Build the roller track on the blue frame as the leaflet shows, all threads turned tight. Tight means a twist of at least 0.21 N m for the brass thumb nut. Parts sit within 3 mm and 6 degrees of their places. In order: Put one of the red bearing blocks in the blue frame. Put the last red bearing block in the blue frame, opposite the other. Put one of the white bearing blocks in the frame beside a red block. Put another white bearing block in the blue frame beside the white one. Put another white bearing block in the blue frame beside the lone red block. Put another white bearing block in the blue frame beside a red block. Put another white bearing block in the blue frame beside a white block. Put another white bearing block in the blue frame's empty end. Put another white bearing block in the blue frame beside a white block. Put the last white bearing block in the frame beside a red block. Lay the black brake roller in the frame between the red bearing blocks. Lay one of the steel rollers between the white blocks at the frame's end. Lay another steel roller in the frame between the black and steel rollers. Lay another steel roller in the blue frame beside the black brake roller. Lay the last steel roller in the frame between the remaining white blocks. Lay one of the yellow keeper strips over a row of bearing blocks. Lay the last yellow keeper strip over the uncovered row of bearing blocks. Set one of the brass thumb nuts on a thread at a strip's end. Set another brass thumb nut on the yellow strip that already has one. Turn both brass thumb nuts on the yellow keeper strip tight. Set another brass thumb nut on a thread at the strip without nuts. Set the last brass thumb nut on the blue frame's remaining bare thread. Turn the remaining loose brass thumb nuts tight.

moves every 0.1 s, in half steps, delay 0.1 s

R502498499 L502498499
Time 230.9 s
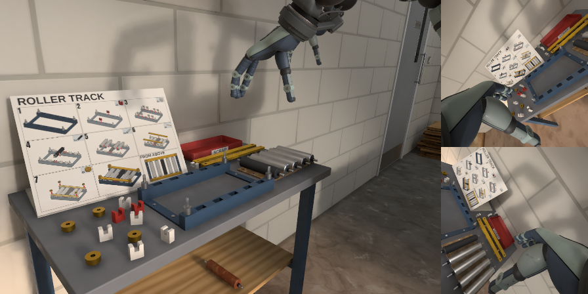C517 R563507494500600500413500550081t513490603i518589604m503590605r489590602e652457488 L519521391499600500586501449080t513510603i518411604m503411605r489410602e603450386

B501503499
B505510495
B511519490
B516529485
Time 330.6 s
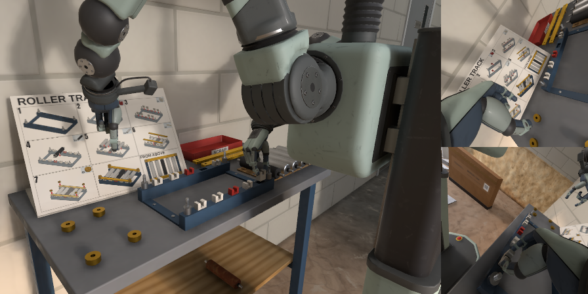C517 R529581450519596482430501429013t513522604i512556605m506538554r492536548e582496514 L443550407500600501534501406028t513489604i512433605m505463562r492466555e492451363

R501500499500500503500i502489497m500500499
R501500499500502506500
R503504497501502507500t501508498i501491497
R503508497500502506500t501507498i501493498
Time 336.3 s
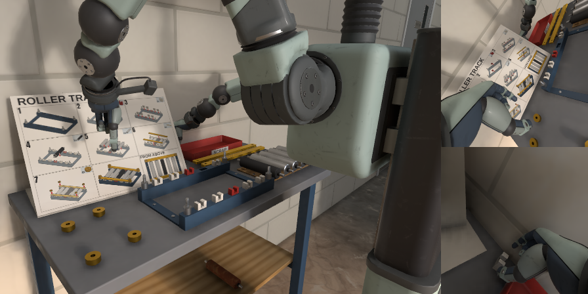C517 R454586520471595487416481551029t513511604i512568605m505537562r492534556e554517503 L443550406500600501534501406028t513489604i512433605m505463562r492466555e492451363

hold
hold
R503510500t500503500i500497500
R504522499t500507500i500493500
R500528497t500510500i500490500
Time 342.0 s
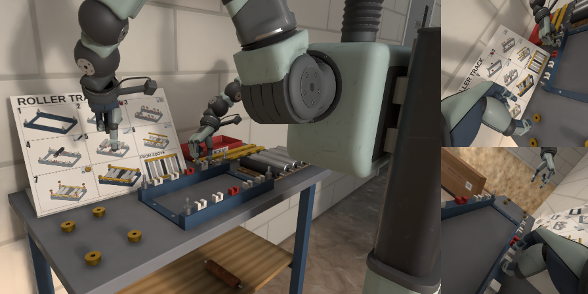C517 R487584471510596473429488431012t513521604i513555605m506537556r492535550e560504507 L443550406500600501534501406028t513489604i512433605m505463562r492466555e492451363

R501500499t500508498i501492498
R501504499t500503499i500497499m500500499r500501500
R503508500t500500499i499500500m500500501r500500501
R503508500t500499500i500501500
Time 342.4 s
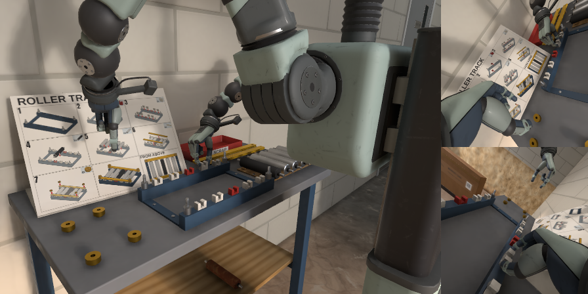C517 R487584471510596473429488431013t513520604i512555605m506537555r492535549e560505507 L443550407500600501534501406028t513489604i512433605m505463562r492466555e492451363

Ri500501500
Rt500499500i500501500
R503496500t500498500i500503500
R503486500t500494500i500507500m500500502r500499502
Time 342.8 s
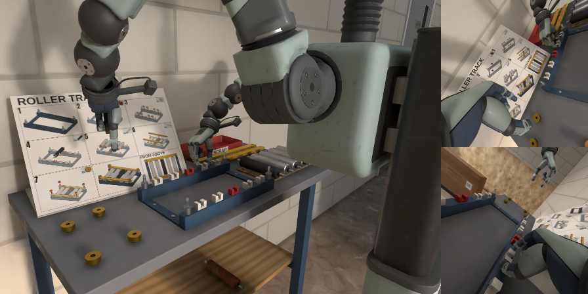C517 R487585471510596473429488431016t513519604i512557605m506537556r492535550e560505507 L443550406500600501534501406028t513489604i512433605m505463562r492466555e492451363

R503474500t500494500i500508500m500500504r500499504e506496503
R503462500t500496500m500500505r500499504
R504454499r500500503
R507450501501500501500m499500503r500500502
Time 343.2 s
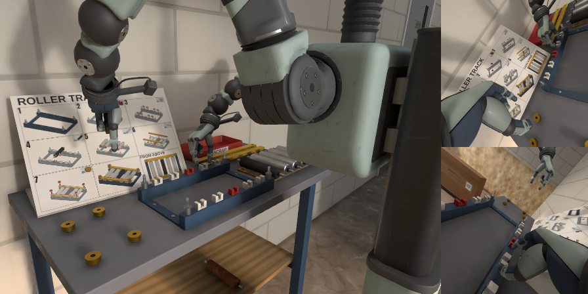C517 R487581471510596473429488431025t512514604i512564605m506537559r492534553e561503507 L443550406500600501534501406028t513489604i512433605m505463562r492466555e492451363

R518450504
R547452513507500501500r500500501
R576454520513500504500
R590466523514500506500
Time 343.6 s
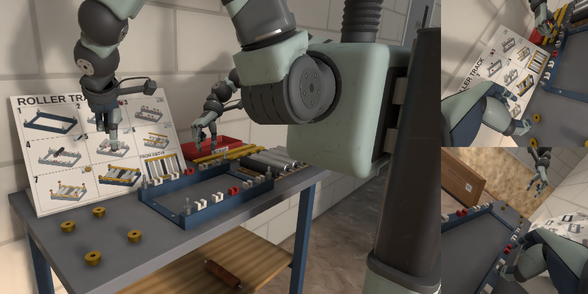C517 R493570473508597477429490431025t512513604i512565605m505537562r492534555e572492509 L443550406500600501534501406028t513489604i512433605m505463562r492466555e492451363

R586480521514500506500
R564490516510500504500
R540494511506498503500
R518498504503498500500
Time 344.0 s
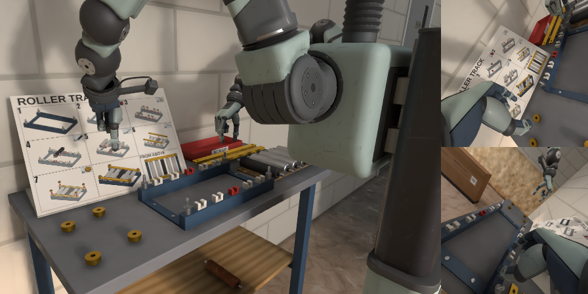C517 R508566477504599485429493430026t512513604i512565605m505537562r492534555e584486511 L444550407500600501534501406028t513489604i512433605m505463562r492466555e492451363

hold
hold
hold
hold
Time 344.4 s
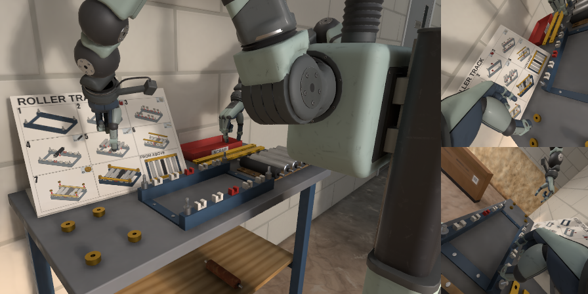C517 R510566478505599487429494429026t512513604i512565605m505537562r492534555e586486511 L443550407500600501534501406028t513489604i512433605m505463562r492466555e492451363

Rt500497501i501504501m500500504
R503500500t500490501i501511501m500502517
Rt500483500i503516500m499519535
Rt500480499i506516499m500546538
Rt500485498i505513498m500546526
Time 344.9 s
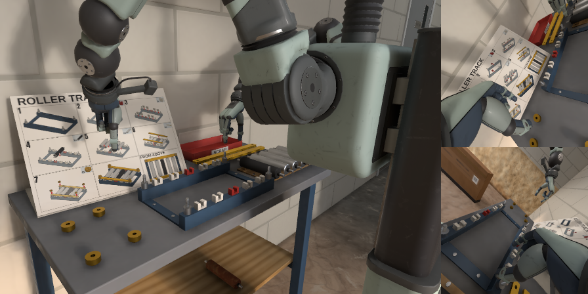C517 R510566478505599487429494429047t512501605i514578606m504544588r492534555e586486511 L443550407500600501534501406028t513489604i512433605m505463562r492466555e492451363

Ri504508498m502536509
Ri502504499m501517500
hold
R503498500t500501500i501496501m500498499
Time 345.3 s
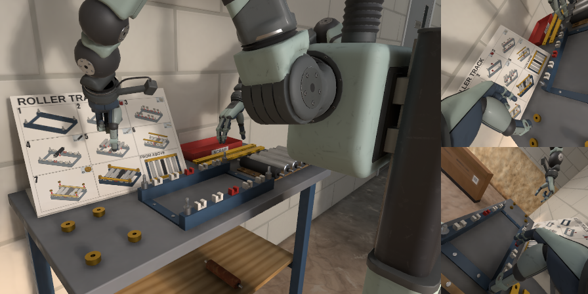C517 R510566478505599486429494429081t512490603i519589604m505588606r492534555e586486511 L443550407500600501534501406028t513489604i512433605m505463562r492466555e492451363

R513500501501500501500t500504501i500491501m500493500
R525502506504500501500t500508501i500489501m500490500
R548504511508500503500t500510501i500489500m500489500
R568506517511500503500t500511500i500490500m500489500e564498507
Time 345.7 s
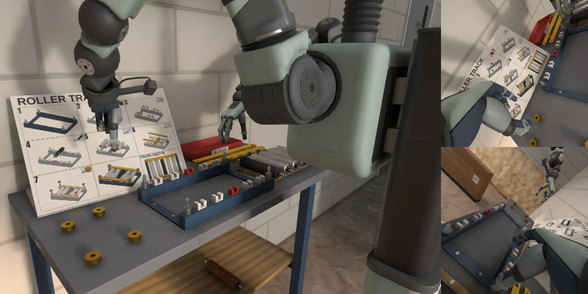C517 R513566479504599489429495429072t512495604i520579606m505581605r492534555e590485511 L443550407500600501534501406028t513489604i512433605m505463562r492466555e492451363

R585516520514500506500t500511500i500489500m500489500e578504507
R588528523514500506500t500511500i500496500m500493500
R566540516510500504500t500505500i500496500m500495500
R540548509507500501500t500504500i500497500m500496500
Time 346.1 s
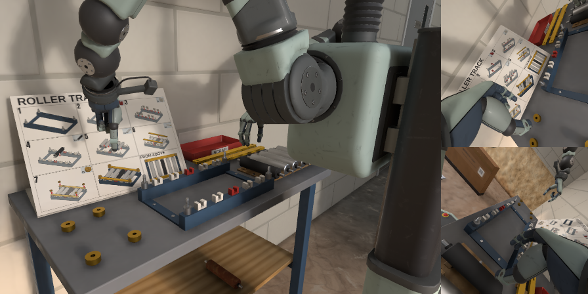C517 R530571484500600498429499429048t512508605i520569606m505569605r492534555e606486512 L444550407500600501534501406028t513489604i512433605m505463562r492466555e492451363

R517546503t500504500
R504540501t500504500
R501532499t501500500
R501524499t500501500i500499500
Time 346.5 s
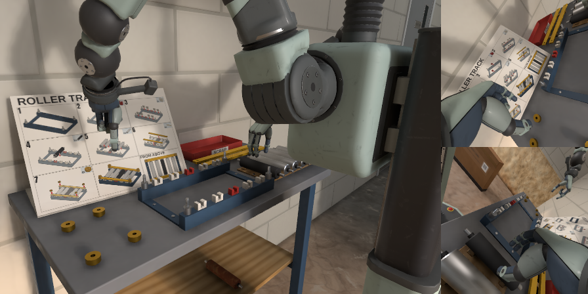C517 R533580485500600500429500429041t512512605i520566606m505566605r492534555e604490514 L443550407500600501534501406028t513489604i512433605m505463562r492466555e492451363

R501512499
R501504499
hold
hold
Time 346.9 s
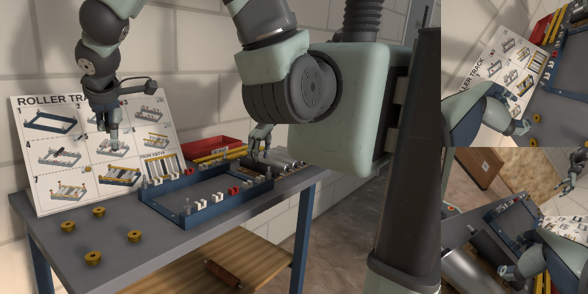C517 R533583485500600500429500429040t513513605i520565606m505566605r492534555e603491515 L444550407500600501534501406028t513489604i512433605m505463562r492466555e492451363

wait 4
R499500499
hold
hold
hold
R503506500
